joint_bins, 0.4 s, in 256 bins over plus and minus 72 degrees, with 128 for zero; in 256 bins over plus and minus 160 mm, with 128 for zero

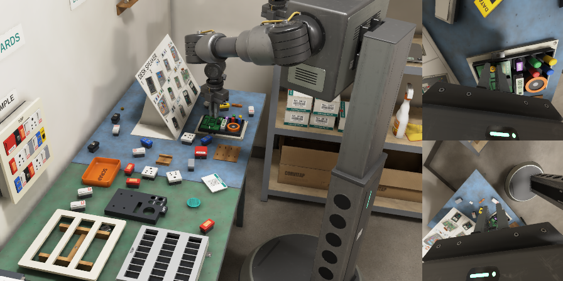R joints 118 39 -115 135 -70 10 97, 400 -255 325, 0 0 -100, -100 7 0, 17. L joints 71 -5 -107 63 -68 -10 68, 504 0 42, 1 0 -100, -100 1 -1, 13. Torso joints 883. Base. Camera -475 1345 1045, 49 -66 -56, -80 -60 2

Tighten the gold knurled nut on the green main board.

128 128 128 128 128 128 128 38 137 124 108 132 141 142 56 1 128 128 128 128
